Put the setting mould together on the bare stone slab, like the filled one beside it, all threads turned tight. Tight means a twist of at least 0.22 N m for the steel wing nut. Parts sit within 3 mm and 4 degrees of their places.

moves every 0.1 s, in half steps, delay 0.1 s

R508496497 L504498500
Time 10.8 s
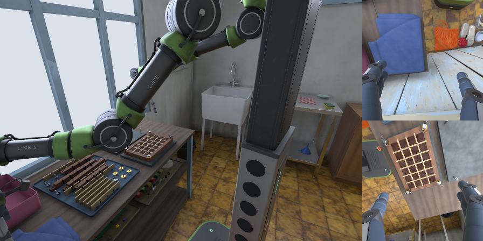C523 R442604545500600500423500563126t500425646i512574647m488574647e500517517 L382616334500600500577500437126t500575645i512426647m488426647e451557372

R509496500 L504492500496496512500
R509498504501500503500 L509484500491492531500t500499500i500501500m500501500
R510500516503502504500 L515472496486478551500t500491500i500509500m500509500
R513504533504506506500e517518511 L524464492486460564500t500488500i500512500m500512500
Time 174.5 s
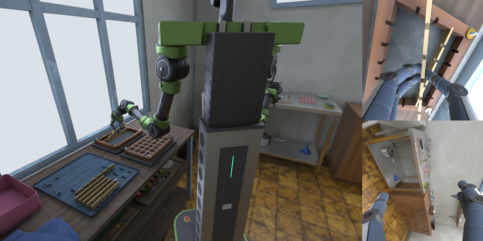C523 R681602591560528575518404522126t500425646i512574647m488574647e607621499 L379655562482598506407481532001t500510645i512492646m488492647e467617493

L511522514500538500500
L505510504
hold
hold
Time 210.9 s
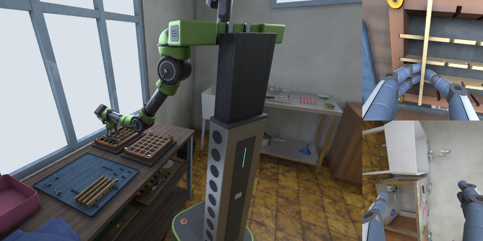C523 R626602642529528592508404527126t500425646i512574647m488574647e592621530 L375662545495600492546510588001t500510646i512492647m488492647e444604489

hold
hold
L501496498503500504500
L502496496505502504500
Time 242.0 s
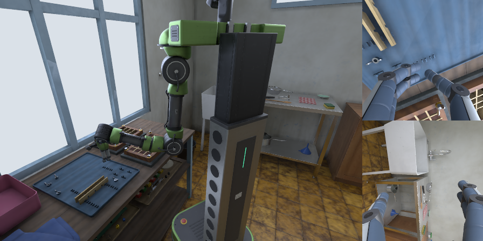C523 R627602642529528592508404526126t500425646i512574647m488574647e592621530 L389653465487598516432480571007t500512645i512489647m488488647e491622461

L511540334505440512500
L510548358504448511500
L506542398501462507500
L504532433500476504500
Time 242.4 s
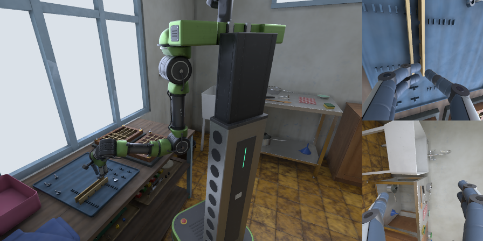C523 R627602642529528592508404526126t500425646i512574647m488574647e592621530 L391660441477596514415473546007t500512645i512488647m488488647e495622463

L500518464
L501510485497494501500
hold
L501500498
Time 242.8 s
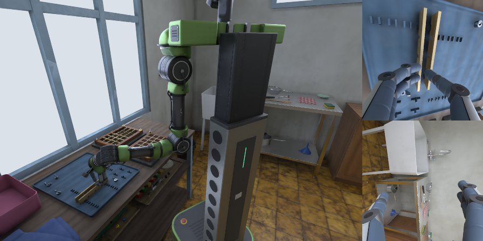C523 R626602642529528592508404526126t500425646i512574647m488574647e592621530 L391662436475596512413472541007t500512645i512488647m488488647e496622463

hold
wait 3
L498500499
hold
hold
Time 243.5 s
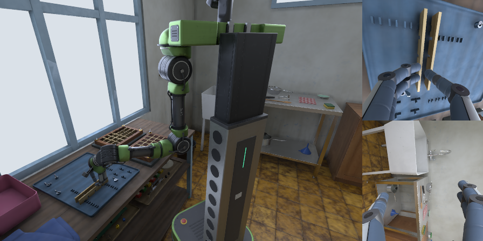C523 R627602642529528592508404527126t500425646i512574647m488574647e592621530 L391662436475596512413473541007t500512645i512488647m488488647e496622463

hold
L501508498
L501516498502500501500
L501524498
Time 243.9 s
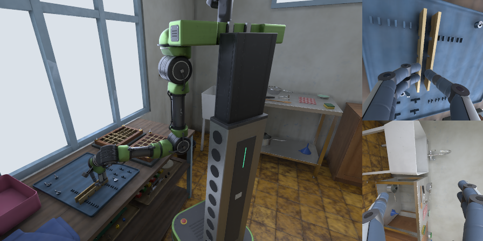C523 R627602642529528592508404527126t500425646i512574647m488574647e592621530 L391663436475596512413472541007t500512645i512488647m488488647e496622463

L501528498
L501522498
hold
L504504497
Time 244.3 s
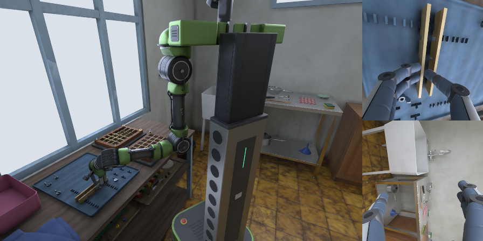C523 R627602642529528592508404527126t500425646i512574647m488574647e592621530 L391667436475596512413472541007t500512645i512488647m488488647e496622463

L509500495
L512500495
L512500495
hold
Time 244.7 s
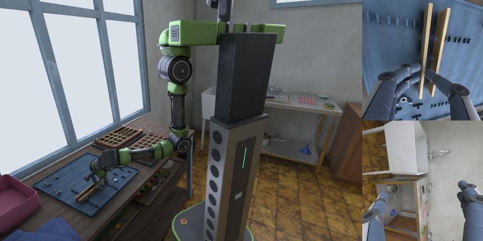C523 R627602642529528592508404527126t500425646i512574647m488574647e592621530 L392667436475596512413472541007t500512645i512488647m488488647e497622463

hold
L501504498
L498508499
L498512499
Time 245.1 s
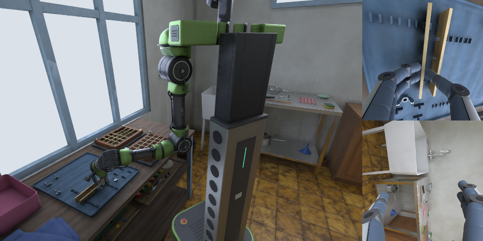C523 R627602642529528592508404527126t500425646i512574647m488574647e592621530 L392668436475596512413472541007t500512645i512488647m488488647e497622464

L496512500
L497512501
L497512501
hold
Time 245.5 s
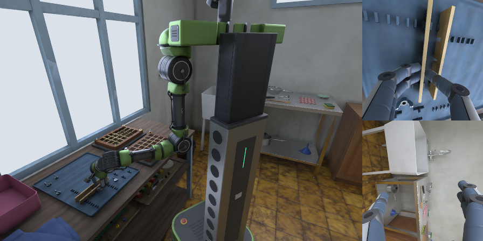C523 R627602642529528592508404527126t500425646i512574647m488574647e592621530 L392670436475596512413472541007t500512645i512488647m488488647e496622463

hold
hold
Lt500496500i500505500m500505500
Lt500495500
Lt500495500i500506500m500506500
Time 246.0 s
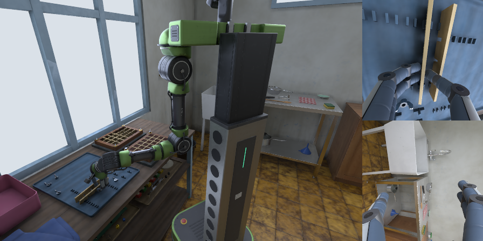C523 R627602642529528592508404527126t500425646i512574647m488574647e592621530 L392670436475596512413472541004t500511646i512490647m488490647e496622463

Lt500498499i500502499m500502499
Lt500494497i500505497m500505497
Lt500490495i500508496m500508496
Lt500489495i500509496m500509496
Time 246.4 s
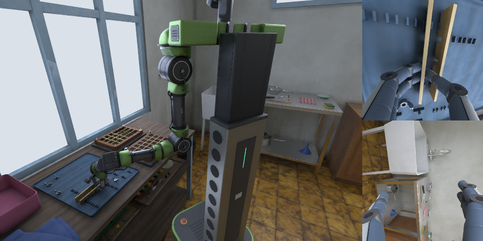C523 R627602642529528592508404527126t500425646i512574647m488574647e592621530 L392670436475596512413472541002t500510646i512491647m488491647e496622463

L501494498t500489495i500509496
L501490498
L501486498
L500484500
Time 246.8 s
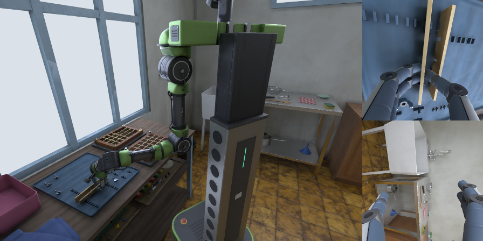C523 R627602642529528592508404527126t500425646i512574647m488574647e592621530 L392669436475596512413472541001t500510645i512491647m488491647e496622463

hold
hold
hold
hold
L501488498
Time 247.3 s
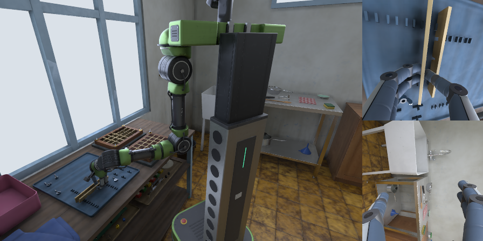C523 R627602642529528592508404527126t500425646i512574647m488574647e592621530 L391668436475596512413472541001t500510645i512491647m488491647e496622463

L501474503500502500500
L500444522500508500500
L499422547498518499500
L499408584498530499500
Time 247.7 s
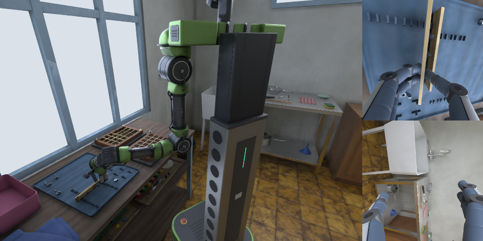C523 R627602642529528592508404526126t500425646i512574647m488574647e592621530 L391661439475596513415472545001t500510645i512491647m488491647e496622463

L499412615497540496500
L499436647497550496500
L499460665497556496500
L498482675497562496500
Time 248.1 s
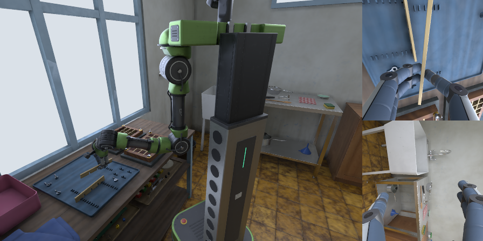C523 R627602642529528592508404527126t500425646i512574647m488574647e592621530 L391649461481597516429475566001t500510645i512491647m488491647e495622462

L498492680497564496500
L498498682497564496500
L499500682497562496500
L499500684496562498500
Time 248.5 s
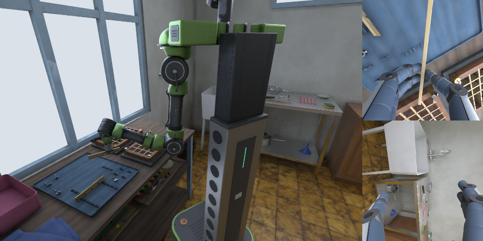C523 R626602642529528592508404527126t500425646i512574647m488574647e592621530 L390648491489598518456479587001t500510645i512491647m488491647e487622461

L499500684498564499500
L499498684498564499500
L499498684496564498500
L499500684496562500500
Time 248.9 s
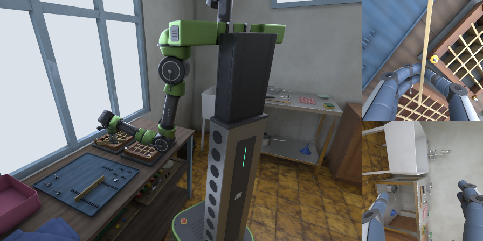C523 R626602642529528592508404527126t500425646i512574647m488574647e592621530 L390648522497598518489482598001t500510645i512491647m488491647e472620468

L499504684496562500500
L498514682497562501500
L498524675497560501500
L499536656497554501500
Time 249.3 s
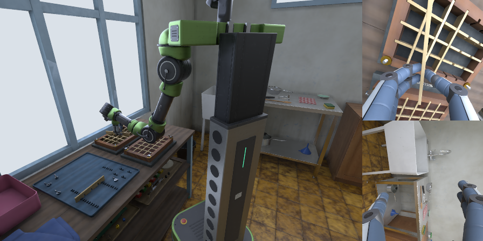C523 R626602642529528592508404527126t500425646i512574647m488574647e592621530 L389650552503599515524485596001t500510645i512491647m488491647e457612482

L500540631499546502500
L501536594499532502500
L502526559502520501500
L503514530502510501500
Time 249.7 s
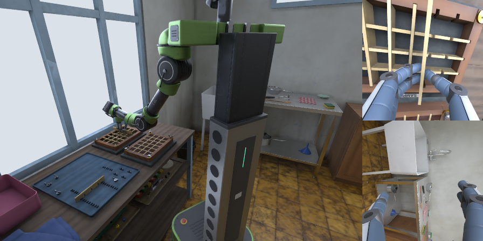C523 R626602642529528592508404527126t500425646i512574647m488574647e592621530 L389657570505599512544487589001t500510645i512491647m488491647e447603495

hold
L501500503
hold
hold
L498504499502502501500
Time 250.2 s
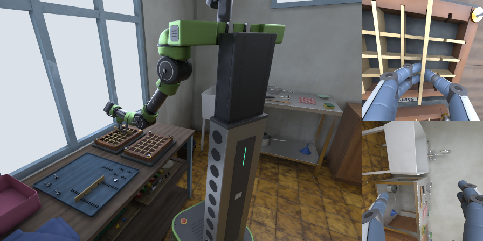C523 R627602642529528592508404527126t500425646i512574647m488574647e592621530 L389657572505599513546486588001t500510645i512491647m488491647e447602496

L498508499
L497508496502504501500
L499506493502504501500
L502504492499502502500
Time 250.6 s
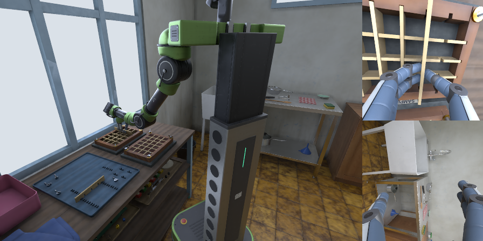C523 R627602642529528592508404527126t500425646i512574647m488574647e592621530 L389659571505599514547485587001t500510645i512491647m488491647e446602496

L504504493496500503500
L504502495491496505500
L504502500488494507500
L505504503479496510500
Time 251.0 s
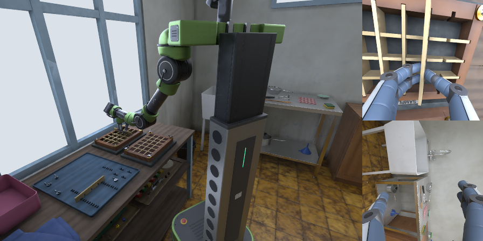C523 R627602642529528592508404526126t500425646i512574647m488574647e592621530 L389659571503599510547490588001t500509645i512491647m488491647e447603496

L505506507474498512500
L505508509473500514500
L505510509476500513500
hold
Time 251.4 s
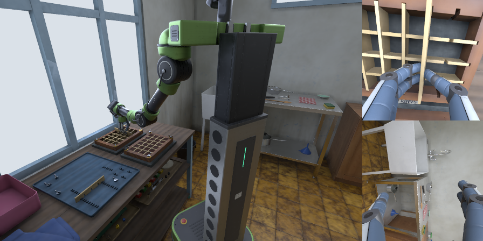C523 R627602642529528592508404527126t500425646i512574647m488574647e592621530 L390661572496600496546506589001t500509645i512491647m488491647e448601501

L501502503491500505500
hold
hold
hold
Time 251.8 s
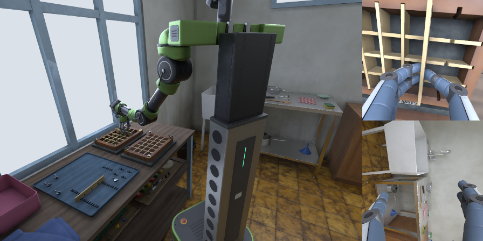C523 R627602642529528592508404526126t500425646i512574647m488574647e592621530 L389661572494599492546510588001t500509645i512491647m488491647e448600502

hold
hold
hold
L503498499
hold
